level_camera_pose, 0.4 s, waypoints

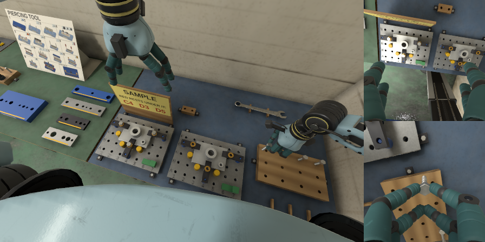R 351 535 187, 0 100 0, 48 0 88, 10, tips 19 -12 130, 19 14 131, -19 5 128, -19 -5 128. L -95 257 261, 0 100 0, 99 0 -15, 112, tips 19 66 131, 19 -66 131, -19 -66 131, -19 66 131. Base. Camera 653, 0 87 49, 100 0 0
R588634297500600500548500588010t500500500i500500500m500500500r500500500 L476564315500600500599500485112t500500500i500500500m500500500r500500500 B500500500

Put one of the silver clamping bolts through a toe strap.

R566629296499600502468498595000t500521490i500467480m500476484r500524484
